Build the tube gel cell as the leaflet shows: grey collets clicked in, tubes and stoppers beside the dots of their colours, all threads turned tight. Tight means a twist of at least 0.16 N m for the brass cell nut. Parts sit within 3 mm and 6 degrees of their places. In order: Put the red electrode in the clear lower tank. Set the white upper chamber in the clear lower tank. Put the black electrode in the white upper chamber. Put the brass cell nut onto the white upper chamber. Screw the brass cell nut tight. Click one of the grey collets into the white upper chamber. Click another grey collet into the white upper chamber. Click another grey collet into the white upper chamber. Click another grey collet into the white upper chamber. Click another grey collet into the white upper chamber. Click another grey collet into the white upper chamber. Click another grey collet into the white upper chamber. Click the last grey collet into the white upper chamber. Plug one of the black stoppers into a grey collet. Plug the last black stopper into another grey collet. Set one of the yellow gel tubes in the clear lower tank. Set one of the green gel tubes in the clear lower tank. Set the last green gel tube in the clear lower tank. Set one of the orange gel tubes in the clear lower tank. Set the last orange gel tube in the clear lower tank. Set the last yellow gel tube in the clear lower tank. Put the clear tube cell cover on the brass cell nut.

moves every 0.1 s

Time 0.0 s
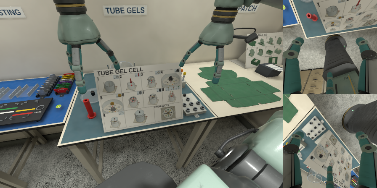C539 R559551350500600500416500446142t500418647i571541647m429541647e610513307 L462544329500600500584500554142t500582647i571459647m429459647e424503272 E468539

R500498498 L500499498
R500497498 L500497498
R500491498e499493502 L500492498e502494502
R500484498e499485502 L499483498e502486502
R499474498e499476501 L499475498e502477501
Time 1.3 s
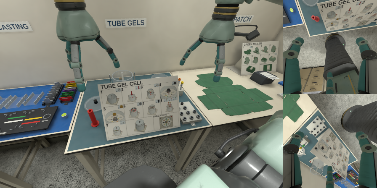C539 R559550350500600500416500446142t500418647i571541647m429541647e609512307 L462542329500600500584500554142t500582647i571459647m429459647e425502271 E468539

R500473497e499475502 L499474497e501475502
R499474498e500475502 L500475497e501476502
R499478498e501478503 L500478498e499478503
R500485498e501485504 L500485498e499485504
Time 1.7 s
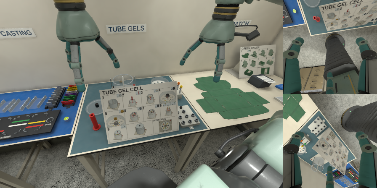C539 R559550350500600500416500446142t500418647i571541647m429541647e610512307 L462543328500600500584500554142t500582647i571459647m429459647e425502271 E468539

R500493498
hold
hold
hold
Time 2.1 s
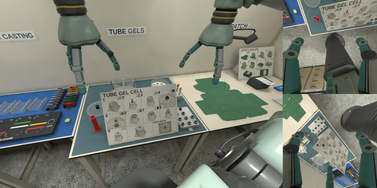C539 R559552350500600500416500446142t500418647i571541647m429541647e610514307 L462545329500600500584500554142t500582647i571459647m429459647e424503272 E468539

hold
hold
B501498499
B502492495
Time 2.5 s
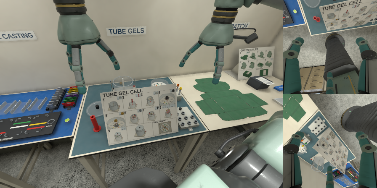C539 R559551350500600500416500446142t500418647i571541647m429541647e610514308 L462544329500600500584500554142t500582647i571459647m429459647e424503272 E468539

L500499499 B504484489
B506475483
B509466477
B510458472
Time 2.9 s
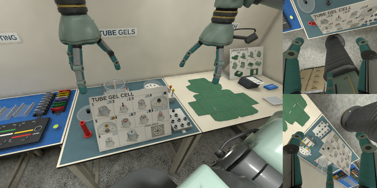C539 R559551351500600500416500446142t500418647i571541647m429541647e609514308 L463544329501600500584499554142t500582647i571459647m429459647e424503271 E468539

B512452468
B512447465
B513444462
B513442460
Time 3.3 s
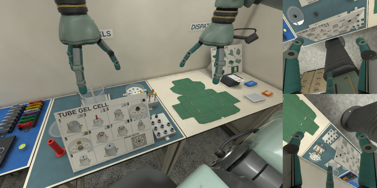C539 R559552350500600500416500446142t500418647i571541647m429541647e607514306 L463544329500600500584500554142t500582647i571459647m429459647e422503268 E468539

B514441459
B514441460
B513443462
B513446464
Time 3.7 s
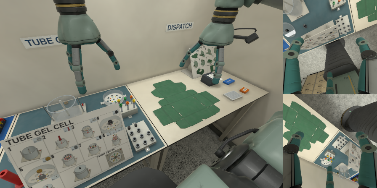C539 R559552350500600499416499446142t500418647i571541647m429541647e607514306 L462544328500600500584500554142t500582647i571459647m429459647e421503268 E468539

B512451467
B511457470
B508464475
B507471481
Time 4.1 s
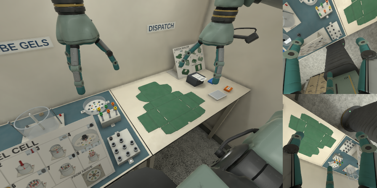C539 R558552350500600499416499446142t500418647i571541647m429541647e608513305 L462544328500600499584500554142t500582647i571459647m429459647e421503268 E468539

B505480487
B503490493
hold
hold
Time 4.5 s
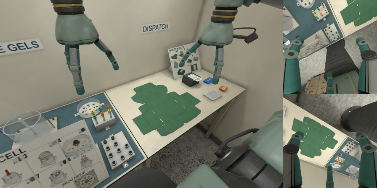C539 R558551350500600500416499446142t500418647i571541647m429541647e609513306 L461544328500600500584500554142t500582647i571459647m429459647e422503270 E468539

hold
hold
hold
hold
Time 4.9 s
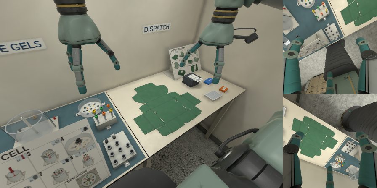C539 R559551351500600500416500446142t500418647i571541647m429541647e611514307 L463544329500600500584500554142t500582647i571459647m429459647e425503272 E468539

hold
hold
hold
R498498497 E502500
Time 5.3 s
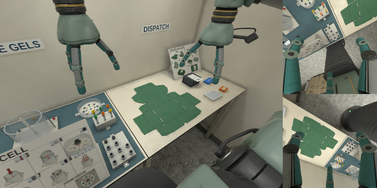C539 R558551350500600500416500446142t500418647i571541647m429541647e610513307 L462544328500600500584500554142t500582647i571459647m429459647e424503271 E468539

L500499498 E516500
E542501
E576501
E609502
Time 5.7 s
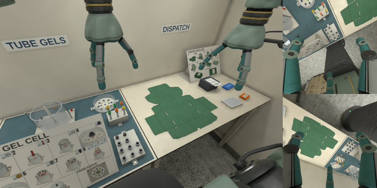C539 R580552338500600500407500463142t500418647i571541647m429541647e623514286 L482544334500600500593500538142t500582647i571459647m429459647e434503285 E478539

E634502
E648502
E649502
L498499498 E637502
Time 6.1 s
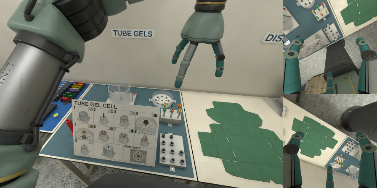C540 R624551283500600500401500514142t500418647i571541647m429541647e635513217 L537544330500600500599500486142t500582647i571459647m429459647e471503311 E508540

E613501
E580501
hold
hold
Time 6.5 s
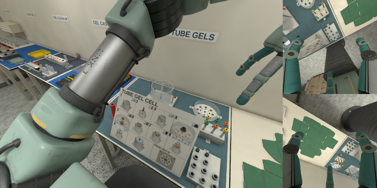C540 R635551229500600500415500553142t500418647i571541647m429541647e619513164 L574544307500600500585500448142t500582647i571459647m429459647e506503316 E532540

hold
hold
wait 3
L497499500
L496499503
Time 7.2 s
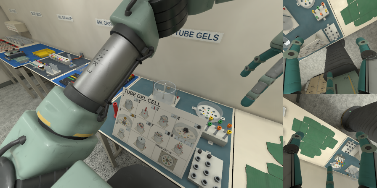C540 R635551227500600500416500554142t500418647i571541647m429541647e618513163 L575544306500600500584500446142t500582647i571459647m429459647e507503316 E533540

L493498510500498499500
L489498519500496499500
L484498529500494498500
L478499539500493498500
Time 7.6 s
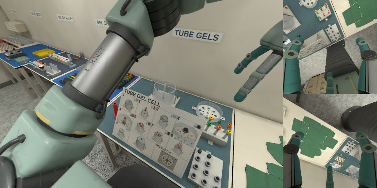C540 R635551227500600500416500554142t500418647i571541647m429541647e618513163 L572544311501600500586499449142t500582647i571459647m429459647e504503320 E533540

L472500547500491498500e473508526
L465502554501490498500e467510530
L459505559501488498500e461513532
L452507564501487497500e454514533
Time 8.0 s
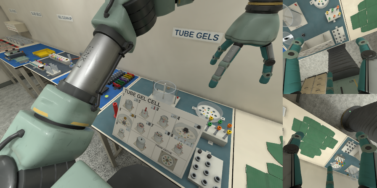C540 R635551227500600500416500554142t500418647i571541647m429541647e618513162 L562545329504600500591497460142t500582647i571459647m429459647e492505329 E533540

L445511567500485498500e449517532
L438515568500484498500e444520531
R498498499 L431519566500483499500e440522528
L425523563500483499500e436525525
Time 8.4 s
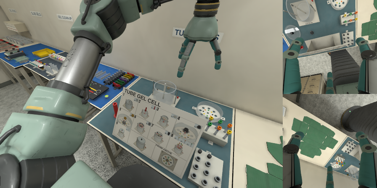C540 R635551227500600500416500554142t500418647i571541647m429541647e618513162 L543549352506600501597494477142t500582647i571459647m429459647e472512340 E533540

L420528559500483500500e434528521
L417531553500483500500e433530516
L415534546499483501500e433531510
L415534538499483501500e434530504
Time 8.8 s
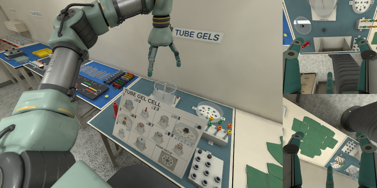C540 R636551227500600500416500554142t500418647i571541647m429541647e618514162 L516560371506600502600494497142t500582647i571459647m429459647e449522346 E533540

L415535531499483502500e437530499
L418535524499484502500e441529495
L422535517499485502500e444529491
L428532511499487502500e449526488
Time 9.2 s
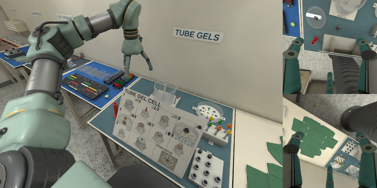C540 R636551227500600500416500554142t500418647i571541647m429541647e618513162 L488573380504600501598496517142t500582647i571459647m429459647e427532345 E533540

L435529506499488503500e456524487
L443526502499489503500e462520486
L452522500499491502500
L461517498499493502500
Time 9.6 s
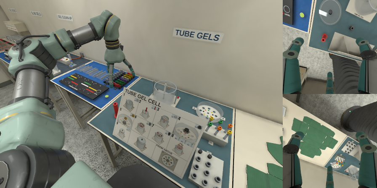C540 R636551227500600500416500554142t500418647i571541647m429541647e619514162 L467583382501600501595498530142t500582647i571459647m429459647e412539340 E533540

L471512497499495501500
L481508497500497501500
L490504498500498501500
hold
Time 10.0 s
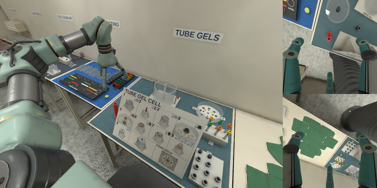C540 R636551227500600500416500554142t500418647i571541647m429541647e619514162 L459586381500600500594500535142t500582647i571459647m429459647e407542337 E533540

hold
L500498499
hold
hold
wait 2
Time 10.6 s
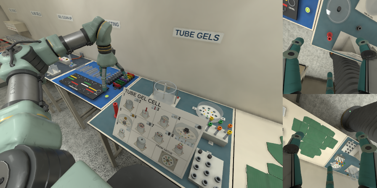C540 R636551227500600500416500554142t500418647i571541647m429541647e619513162 L459586381500600500594500535142t500582647i571459647m429459647e407542337 E533540

L499497498
hold
hold
hold
L499504498t500498500i498501500m502501500
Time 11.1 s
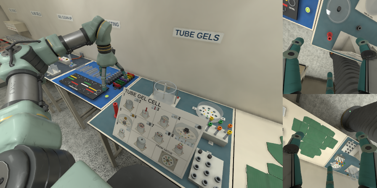C540 R636551227500600500416500554142t500418647i571541647m429541647e619513162 L459586381500600500594500535142t500582647i571459647m429459647e407542337 E533540

L499511498t500490500i491505500m509505500
L499525498t500488500i490506500m510506500
L500537499501500499500t500489500i490506500m510506500
L500549499t500493500i491505500m509505500
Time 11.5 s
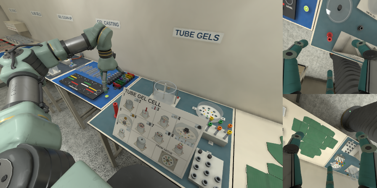C540 R636551227500600500416500554142t500418647i571541647m429541647e619514162 L459593381500600500594500535124t500570647i561465647m440465647e405545337 E533540

L500555499t500494500i490506500m510506500
L499557499t500495500i490506500m510506500
L499555499500500500500t500494500i490505500m510505500
L499548499t500493500i490506500m510506500
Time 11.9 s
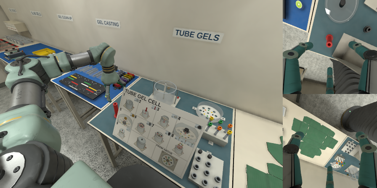C540 R636551227500600500416500554142t500418647i571541647m429541647e619514162 L459613381500600500594500535101t500563647i549472647m451472647e404553336 E533540

L500540498t500492500i490506500m510506500
L500528499t500492500i490506500m510506500
L500518499t500491500i490506500m510506500
L499509499t500491500i490506500m510506500
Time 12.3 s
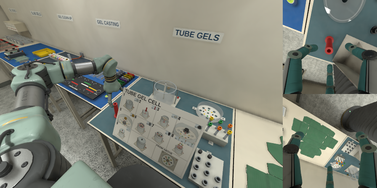C540 R636551227500600500416500554142t500418647i571541647m429541647e619514162 L459624381500600500594500535076t500552647i537479647m463479647e405557337 E533540

Lt500491500i489506500m511506500
Lt500488500i495503500m505503500
Lt500488500i495503500m505503500
L500498499t500487500
